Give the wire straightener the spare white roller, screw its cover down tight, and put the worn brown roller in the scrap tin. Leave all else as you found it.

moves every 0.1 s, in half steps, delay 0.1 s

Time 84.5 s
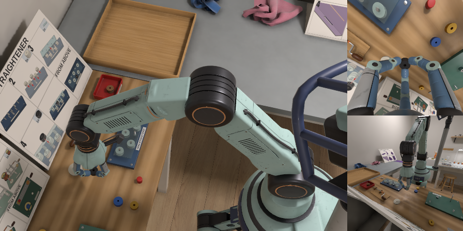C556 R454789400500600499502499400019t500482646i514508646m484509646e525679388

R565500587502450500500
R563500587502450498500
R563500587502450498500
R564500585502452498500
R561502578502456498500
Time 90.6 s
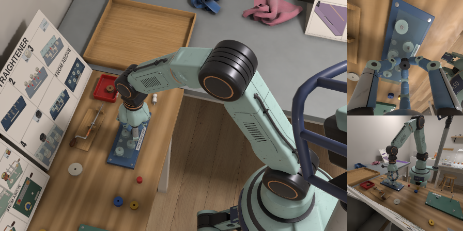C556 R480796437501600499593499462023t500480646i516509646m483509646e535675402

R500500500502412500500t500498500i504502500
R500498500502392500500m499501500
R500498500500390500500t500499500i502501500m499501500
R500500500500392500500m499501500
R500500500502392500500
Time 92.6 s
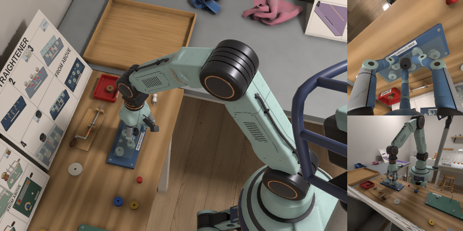C556 R480796437499600500406499465033t500475646i522512646m479512646e535674402

R500500500500390498500
R500500500502390498500
R500500500502390500500
R500500500500390500500
R500500500500392500500
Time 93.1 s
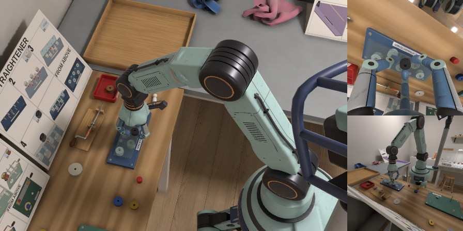C556 R480796437500600499484499401033t500475646i522512646m479512646e535675402

R500500500500390500500
R500500500502398500500
R500500500502436500500
R500500500500478500500
hold
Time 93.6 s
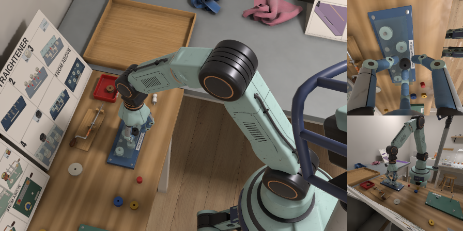C556 R480796437500600499566499425033t500475646i522512646m479512646e535675402

hold
R500498500t500504500i496498500m504498500
hold
R500498500i496498500m504498500
R500498500500508500500t500504500i496498500m504498500
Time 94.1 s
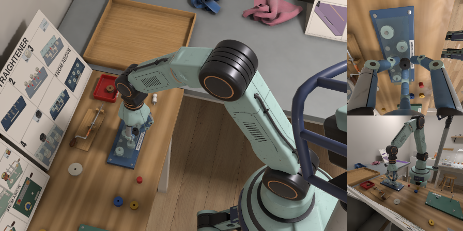C556 R480795437500600499567499426026t500479646i518510646m482510646e535675402

R500500500500546500500i496498500m504498500
R500500500500588500500t500504501i496498500m500500499
R500500500500608500500t500499501i496498500m499500500
R500500500498610500500t500502499i496498498m505496498
R500502500498610500500t500506496i491496495m510493496
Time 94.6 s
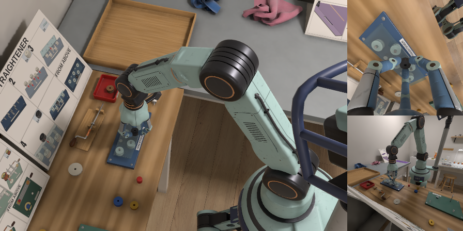C556 R480795437500600499508499400022t500481647i516508647m483511647e535674402

R498502500500608500500t500510495i486494492m515491493
R498500500500610500500
R500500500500610502500m513491493
R500500502500610502500i485496493
R500500502498610500500
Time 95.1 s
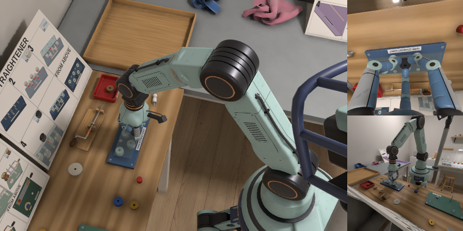C556 R480796437499600500418499442018t500483646i516505646m486510646e535674402

R500500502498610500500
R500500502500610500500
R500500502500610500500
R500500502498608502500
R500500502498608502500
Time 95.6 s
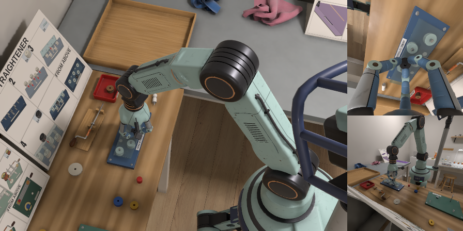C556 R480796437499600501409499542018t500483646i516505646m486510646e535674401

R500500502500610500500i485498493
R500500502500610500500
R502500502500610500500
R502500502498612500500
R502500502498610502500
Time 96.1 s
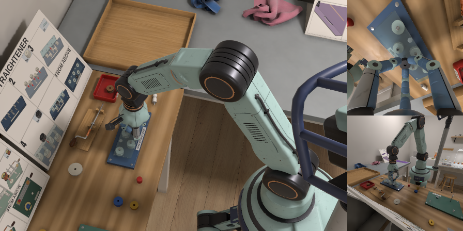C556 R480796437500600501490499599018t500483646i516506646m485509646e535674401

R502500502500610502500
R502500500500610500500
R502500500500610500500
R502500500500608500500
R502500500498608500500
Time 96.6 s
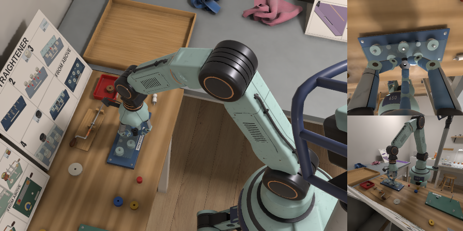C556 R480796437501600501581499559018t500483646i516506646m485509646e535675402

R500500500498610500500
R500500500500610500500
R500500500500602500500
R500500500500564500500
R500500500500522500500
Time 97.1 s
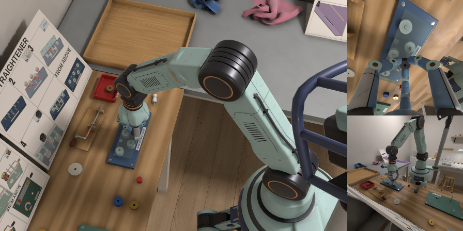C556 R480796437501600499594499467018t500483646i515506646m485509646e534675402

Rt501507497i487500495m511491494
Rt501505498i489501496m509493495
Rt500504498i492499497m507494496
Rt500501500i497500499m503498499
Rt500499500i501500500m500501500
Rt500497500i503501500m498502500
R500500500500492500500t500495500i504502500m496503500
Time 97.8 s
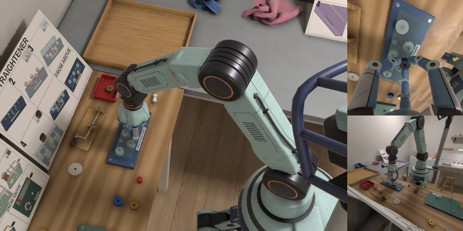C556 R480796437501600499593499463021t500481646i517507646m484510647e534675402

R500500500500454500500
R500500500502412500500i503503500
R500500500502392500500i502503500m498501500
R500500500500390500500t500499500i501503500
R500500500500392500500m499500500
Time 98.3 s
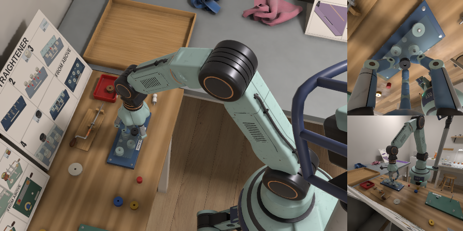C556 R480796437501600500598499518030t500477646i521510646m480513647e535675402

R500500500500392500500
R500500500502390500500
R500500500502392500500t500499500i500501500
R500500500500392500500
R500500500500390498500
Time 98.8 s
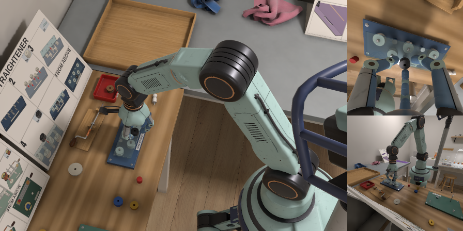C556 R480796437500600501535499594032t500476646i521512646m479513647e535674401

R500500500500390498500
R500500500500390500500
R502500500500390500500
R502500500502390500500
R500500500502390500500
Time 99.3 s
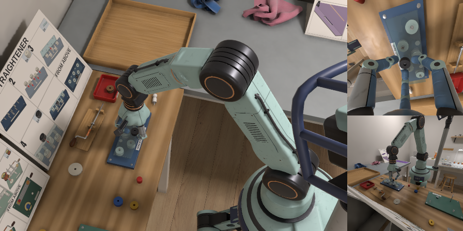C556 R480796437500600500437499578033t500475646i521512646m479512647e535674401

R500500500500392500500
R500500500500392498500
R500500500500390498500
R498500500500390500500
R500500500502392500500
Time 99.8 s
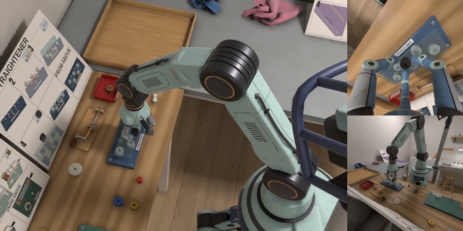C556 R480796437499600500401499484033t500475646i521512646m479512647e535674402

R500500500502390500500
R500500500500390500500
R500502500500390500500
R500502500502390500500
R500500500502390500500
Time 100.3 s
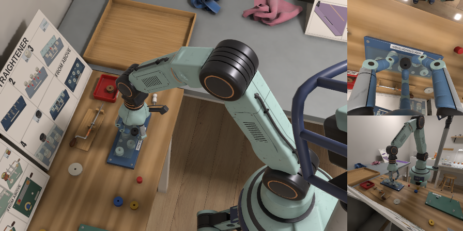C556 R480796437499600499463499407033t500475646i521512646m479512647e535675402

R500498500502390498500
R500500500500390498500
R500500500500398500500
R500500500500436500500
hold
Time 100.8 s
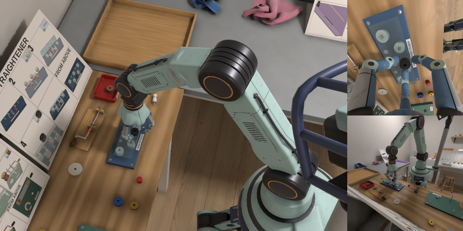C556 R480796437501600499564499423033t500475646i521512646m479512647e535675402

R500500500500496500500
hold
hold
Rt500504500i496498500m504497500
hold
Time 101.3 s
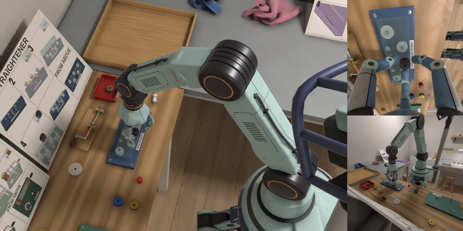C556 R480796437501600499568499426033t500475646i521512646m479512647e535675402

Rt500504500i496498500m504497500
R500500500500508500500t500504500i496497500m505497500
R500500500500548500500t500504500i496497500m501500499
R500500500500588500500t500504500i496497500m500500499
R500500500500606500500t500501499i498499499m503497498
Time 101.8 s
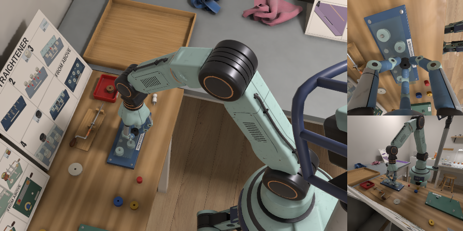C556 R480796437501600499547499412022t500481647i516508647m483510647e535675402

R500500500500608500500t500504498i492498496m509494496
R498502500500610500500t500508496i487496493m514491493
R498500500500610502500t500509496i485495492m515491493
R500500500500610502500i485496493
R500500500498610500500m513491493
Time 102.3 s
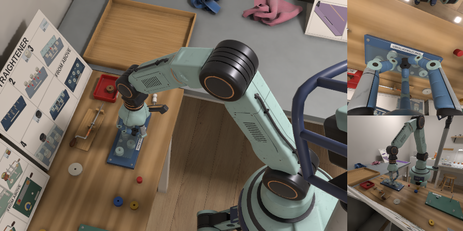C556 R480796437499600500449499414018t500483646i516506646m485509646e535675402

R500500502498610500500i484497493
R500500502500608500500
R500500500500608502500
R500500502500612502500
R500500502498612500500
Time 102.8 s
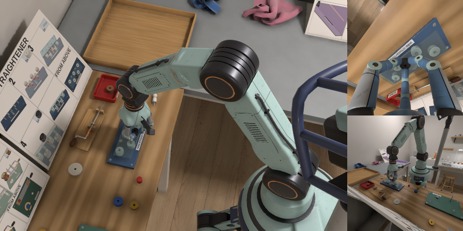C556 R480796437499600500400499501018t500483645i516507646m485509646e535674401

R500500502498610500500i484498492m513491493
R500500502500608500500
R500500502500610500500
R500500502500610502500
R502500502500610502500
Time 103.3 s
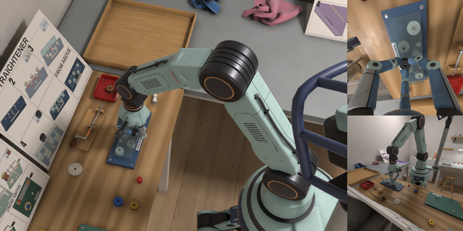C556 R480796437500600501451499587018t500483646i515507646m485509646e535675401

R502500502498608500500i484499493
R502500502498610500500
R502500502500610502500
R502500500500610502500
R502500500500610500500
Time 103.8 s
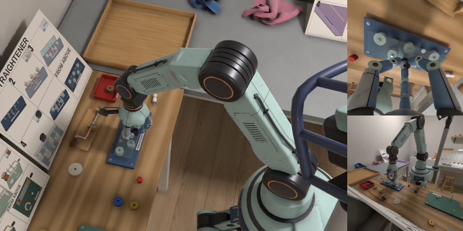C556 R480796437500600501550499587018t500483646i515508646m484508646e535675402

R502500500498610500500
R502500500500610500500
R502500500500610500500m514493493
R502500498500610500500
R500500498500602500500
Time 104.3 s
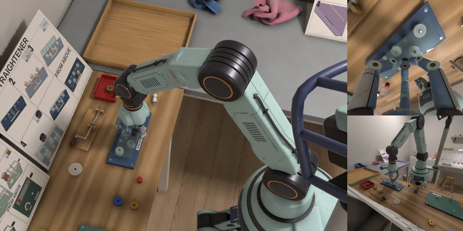C556 R480796437501600500600499490018t500483646i514508646m484508646e534675402

R500500498500564500500
hold
R500500500500504500500
hold
Rt500506497i489497495m511495495
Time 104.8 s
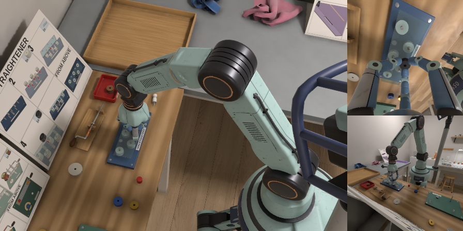C556 R480796438501600500593499462018t500483646i514508646m484509646e534675402

R500500498t500502499i496499498m504498498
Rt500499500i501500500m499500500
Rt500497500i503502500m497501500
R500500500500492500500t500495500i504503500m496502500
R500500500500452500500m497502500
R500500500500412500500t500498500m497502500
R500500500500394500500t500499500i502502500
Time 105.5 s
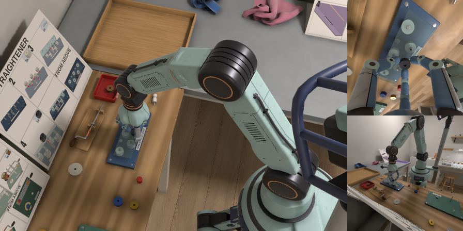C556 R480796437501600500599499486029t500478646i519510646m480511646e534675402

R500500500502390500500t500499500m499501500
R500500500502390500500t500498501
R500500500500390500500i501501501m500501500
R500500500500392500500
R500500500500392500500
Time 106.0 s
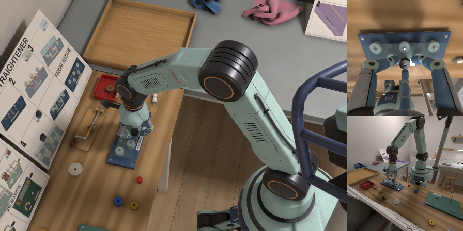C556 R480796437500600501562499579033t500476647i521512646m479512646e535675402

R500500500500390500500
R500500500502390500500
R500500500502392500500
R500500500500390498500
R500500500500390498500
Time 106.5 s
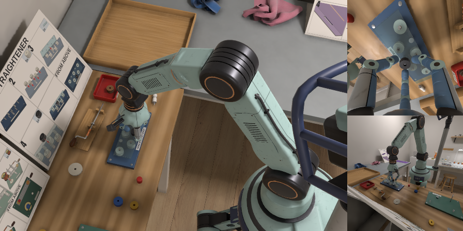C556 R480796437499600501464499593033t500475647i521513647m479512646e535674401

R500500500500390500500
R502500500500390500500
R502500500502390500500
R500500500502390500500
R498500500500392498500
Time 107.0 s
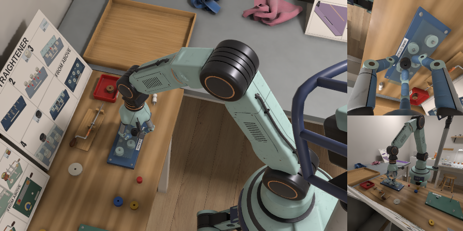C556 R480796437499600500401499516033t500475647i521513647m479512646e535674402

R498500500500390498500
R500500500500390500500
R500500500502390500500
R500500500502390500500
R500500500500390500500
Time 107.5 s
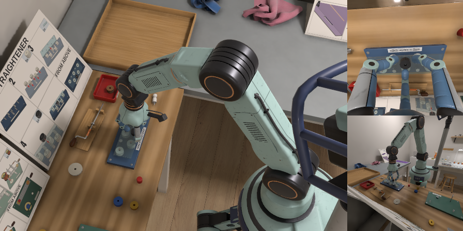C556 R480796437499600499445499417033t500475647i521513647m479512646e535675402

R500502500500390500500
R500502500502390500500
R500500500502390500500
R500498500502390500500
R500500500500398498500
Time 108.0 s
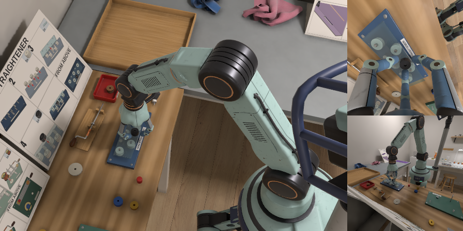C556 R480796437500600499535499406033t500475647i521513647m479512646e535675402

R500500500500438498500
R500500500500478500500
hold
hold
Rt500505500i495497500m504497500
hold
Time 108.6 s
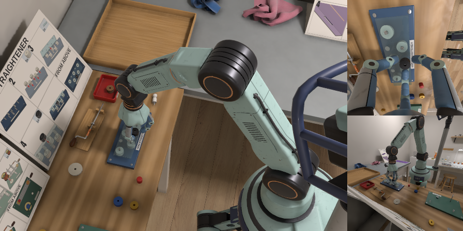C556 R480796437501600499567499426033t500476647i521512647m479512646e534675402

Rt500505500i495497500
R500498500500508500500t500505500i495497500m504498500
R500498500500546500500t500505500i495497500m504498500
R500500500500588500500t500501500i499499500m502499500
R502502500500606500500t500504497i493497496m505497497
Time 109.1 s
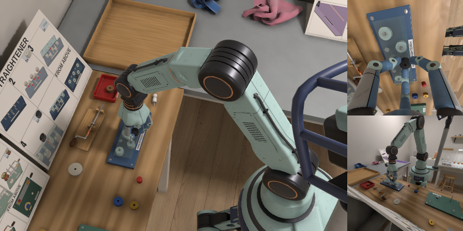C556 R480796437501600499555499417021t500482647i516509648m483510647e535675402

R502502500500608500500t500509495i488494493m510494494
R500500500498608500500t500512494i484492491m513491492
R500500500498610502500i485493492
R500500500500612502500
R500498500500610500500
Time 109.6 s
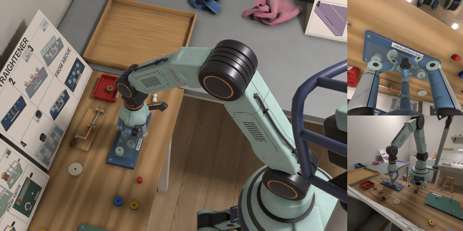C556 R480796437499600499448499414019t500483646i515508647m485509646e535675402

R500498500498610500500
R500500502498610500500
R500498502500610500500
R500498502500608500500
R500500502500610500500
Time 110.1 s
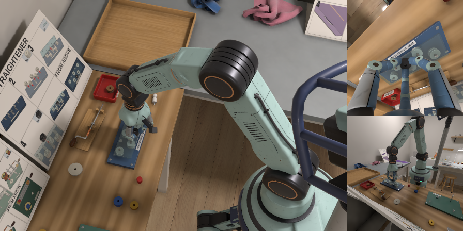C556 R480796437499600500400499501019t500483646i515508647m485509646e535675402

R500500502500610500500
R500498502500608502500
R500498502500610502500
R500500502500612500500
R500500502500608500500
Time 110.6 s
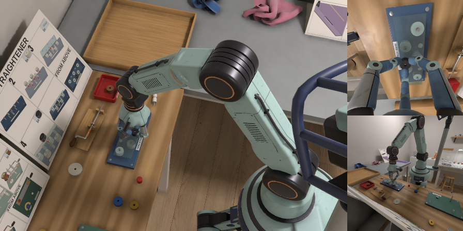C556 R480796437500600501451499587019t500483646i515508647m485509646e535675401

R500498502500610502500
R502498502500610502500
R502500502498610500500
R502500502498610500500
R502500502500610500500
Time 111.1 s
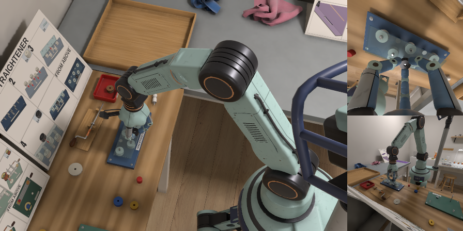C556 R480796437500600501541499591019t500483646i515508647m485508646e535675402

R502498502500610500500
R502500502500610500500
R502500500500610500500
R502498500500610500500
R502500500500602500500
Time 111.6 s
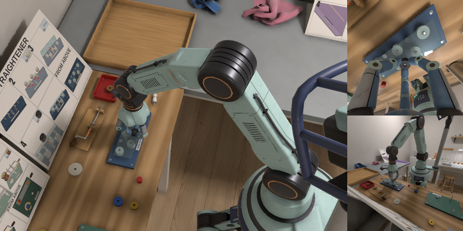C556 R480796437501600500599499511019t500482646i514508646m484508646e534675402

R500500500500564500500
hold
R502498500500504500500
hold
hold
